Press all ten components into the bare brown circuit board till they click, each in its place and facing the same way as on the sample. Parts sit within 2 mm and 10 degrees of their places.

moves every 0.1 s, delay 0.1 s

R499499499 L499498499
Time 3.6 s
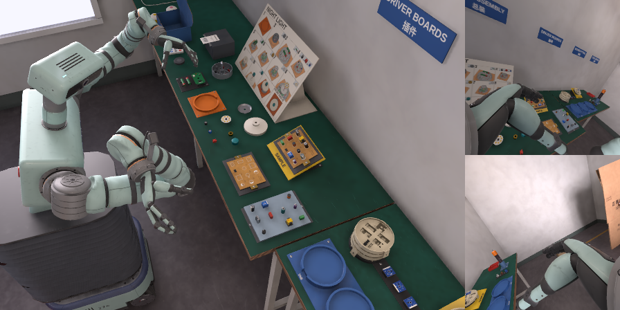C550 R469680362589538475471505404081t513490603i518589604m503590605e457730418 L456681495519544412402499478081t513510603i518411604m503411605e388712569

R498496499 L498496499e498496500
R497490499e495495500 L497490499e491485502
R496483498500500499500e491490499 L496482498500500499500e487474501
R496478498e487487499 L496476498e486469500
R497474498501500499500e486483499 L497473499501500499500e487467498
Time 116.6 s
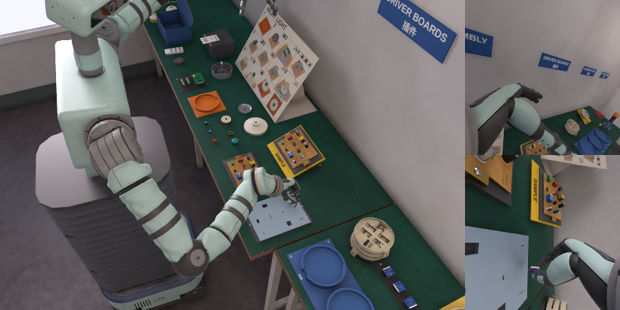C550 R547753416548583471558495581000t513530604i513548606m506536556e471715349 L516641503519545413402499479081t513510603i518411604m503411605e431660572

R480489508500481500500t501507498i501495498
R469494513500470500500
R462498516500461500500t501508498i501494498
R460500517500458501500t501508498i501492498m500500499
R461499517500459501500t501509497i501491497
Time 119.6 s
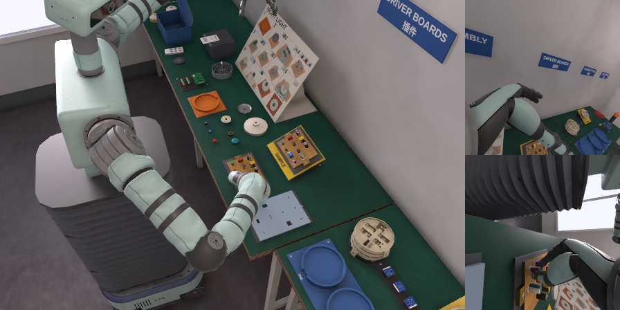C550 R506757437531583547420495560000t512531604i513549606m506537556e483694344 L516641503519545413402499479081t513510603i518411604m503411605e431660572

Rt502511497i502488496
R499498500t502511496
R499496500m500500499
R500496500
Rt501507498i501491497
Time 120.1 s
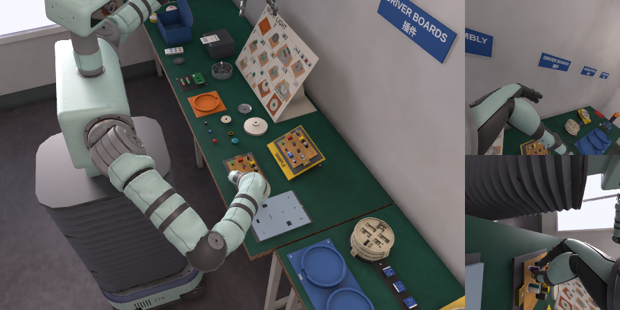C550 R506757437531583547420495560000t513532604i513549606m506537554e483694344 L516642503519545413402499479081t513510603i518411604m503411605e431660572

Rt501505499i501494498
R499499500m500500501
R499500500m500500502
R499501500
R499501500
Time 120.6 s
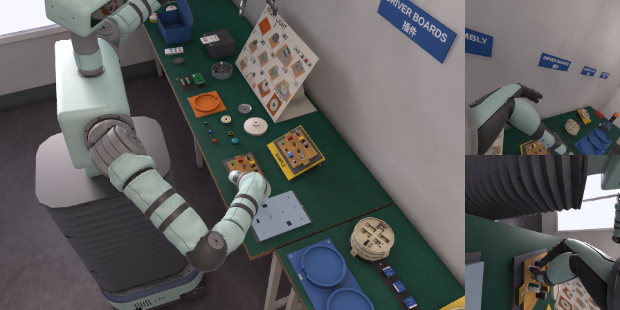C550 R506757437531583547420495560000t513530605i513549606m506537554e483694344 L516641503519545413402499479081t513510603i518411604m503411605e431660572

hold
R499500500
R499499500
hold
hold
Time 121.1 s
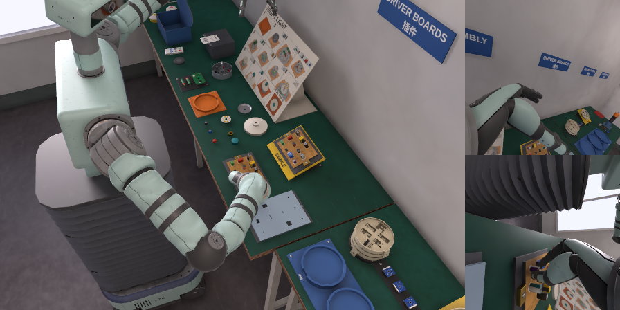C550 R506757437531583547420495560000t513531605i513549606m506537555e483694344 L516641503519545413402499479081t513510603i518411604m503411605e431660572

Rt500504499i501495499m500500501
Rt500501500i500498500
Rt500499500i500501500m500500499
Rt500499500m500500499
Rt500498500i500502500
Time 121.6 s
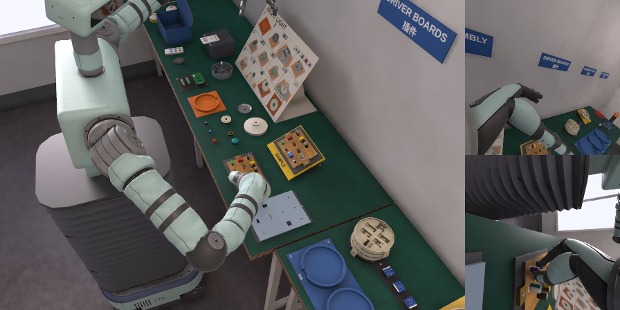C550 R506757437531583547420495560002t513529605i513550606m506537555e483694344 L516641503519545413402499479081t513510603i518411604m503411605e431660572

Rt500497500i499503500
Rt500496500i499504500
Rm500500502
Ri500501499m500499504
Rt500499499
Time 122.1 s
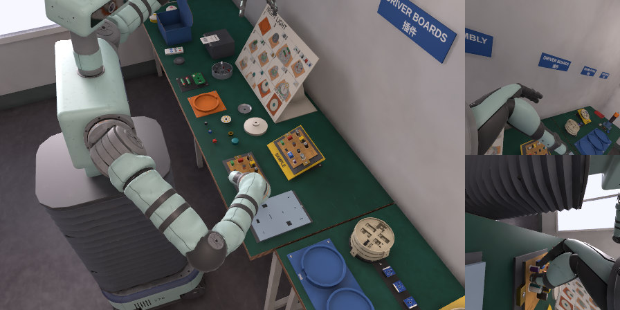C550 R506757437531583547420495560008t513526605i513554606m506537556e483694344 L516642503519545413402499479081t513510603i518411604m503411605e431660572

Rm499501503
Rm499501503
R499498500m499500502
Rm500500502
R499497500
R499495500m500500501
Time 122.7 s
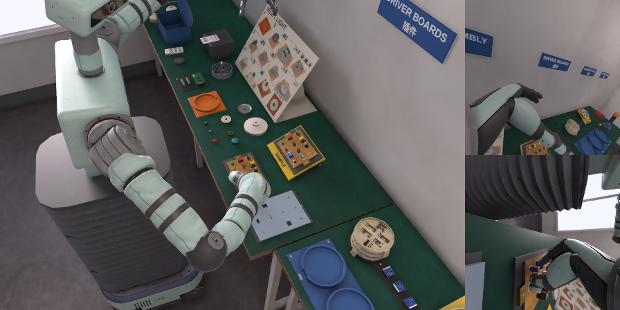C550 R506757437531583547420495560008t513525604i513554605m505537561e483694344 L516641503519545413402499479081t513510603i518411604m503411605e431660572

R499493499500499501500t500501500m500500501
R501492498501499501500
R503492496501499501500
R504495494501499501500
R504499493
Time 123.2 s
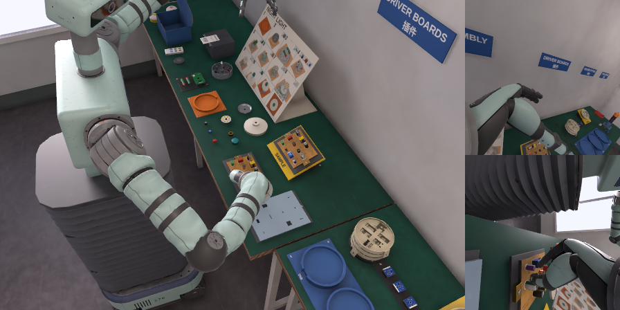C550 R507754436529583548420494559007t513526604i513554605m505537562e483693343 L516642503519545413402499479081t513510603i518411604m503411605e431660572

R503502495
R501505498
R500507501
R500508502
R501511502i500500501
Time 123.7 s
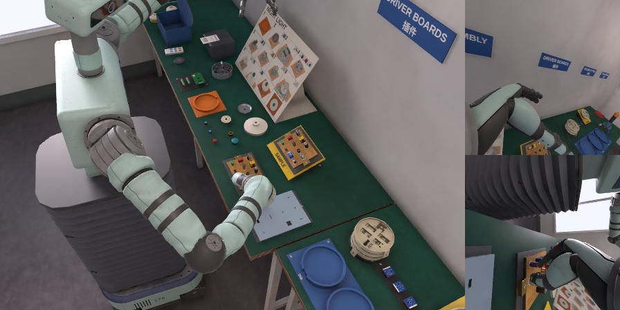C550 R508756435528583549419493559007t513526604i513553605m505537562e482694343 L516641503519545413402499479081t513510603i518411604m503411605e431660572

R501513502
R502513501
hold
Ri499503502
Ri499504502
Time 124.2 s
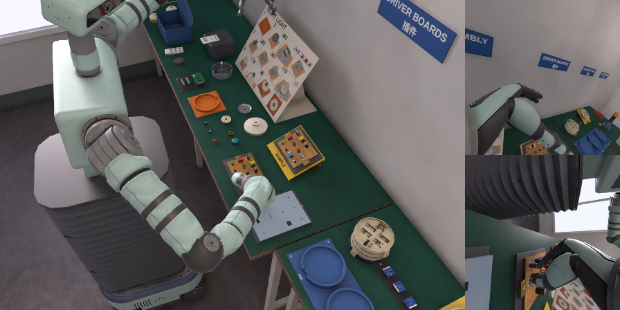C550 R508756435528582550419492559006t513526604i513551604m505537562e482695344 L515641503519545413402500479081t513510603i518411604m503411605e431660572

R502512501t499496500i499509502
R501505500t500490500i500516501
R500496498t499485500i500524501e503492498
R499489499t500482500i501532499e503488497
R498482500t500481500i501524498
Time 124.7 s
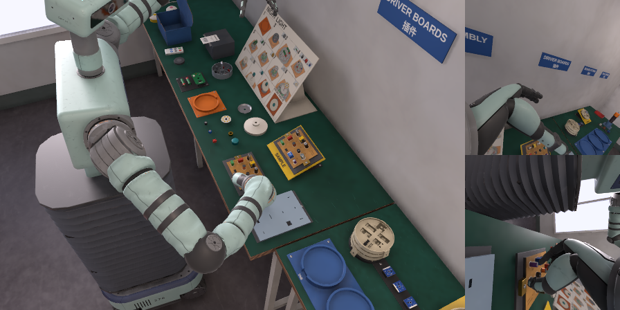C550 R508755434528583549419492559024t513515604i513568606m505537562e482693343 L517642504519545413402499478081t513510603i518411604m503411605e431660572

R495473501500503499500t500481500i500514499
R493468503500508499500t500482499i499509499
R491471505499516499500
R488475508499523499500i500501500
R485478510500525500500
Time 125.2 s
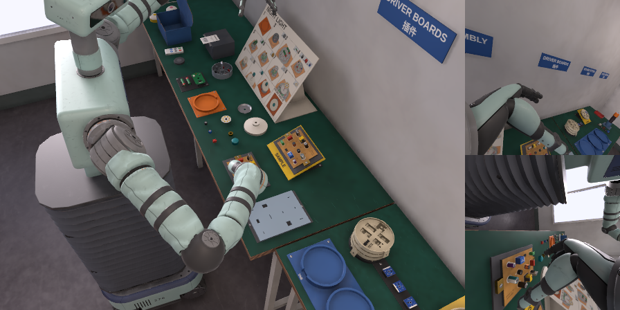C550 R506741436538583541431495573060t513491604i513589604m505537562e482683339 L516641503519545413402500479081t513510603i518411604m503411605e431660572

R484483511501523500500e496502497
R484488511501522499500e488532498
R487490510500524499500e485548502
R490492508500524499500
R491496508500522498500e488550515
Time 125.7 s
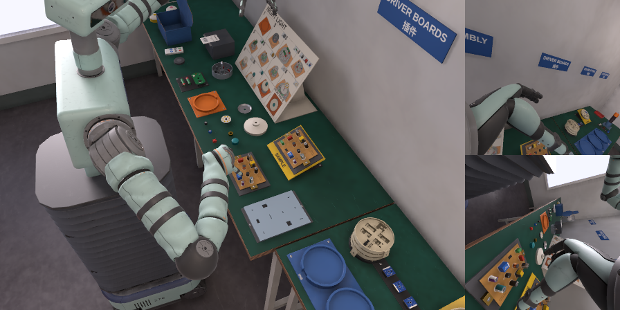C550 R498734441552583521469495595061t513489603i513589604m505537562e478689337 L516641503519545413402499479081t513510603i518411604m503411605e431660572

R491498508500518498500e469574525
R494499504500511499500e461568524
R498500500500505500500e471539516
Re487516508
hold
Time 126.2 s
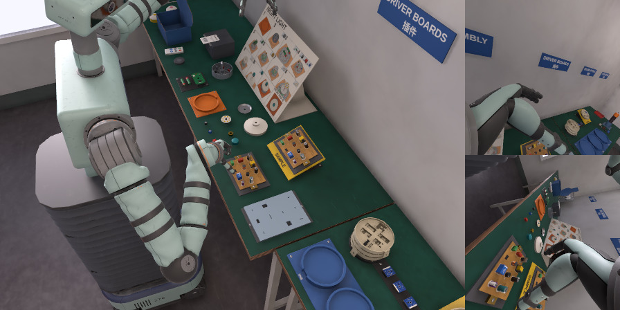C550 R496733443557582509491495599061t513489603i513589604m505537562e465718347 L516641504519545413402499479081t513510603i518411604m503411605e431660572

hold
R499499500
hold
hold
hold
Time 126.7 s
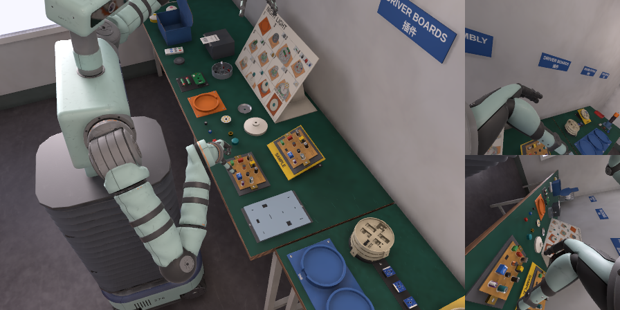C550 R496733443557582509491495599061t513489603i513589604m505537562e464719347 L516642503519545413402499479081t513510603i518411604m503411605e431660572

hold
hold
hold
hold
hold
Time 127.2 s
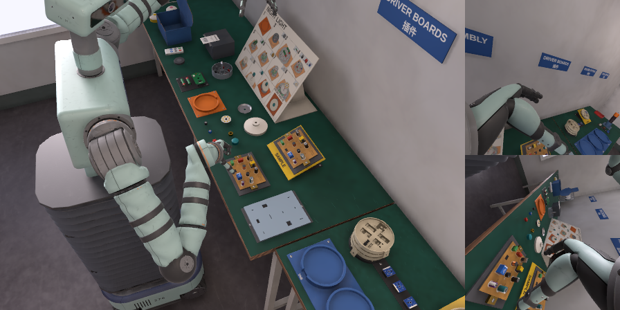C550 R496733443557582509491495599061t513489603i513589604m505537562e464719347 L516641503519545413402499479081t513510603i518411604m503411605e431660572

done
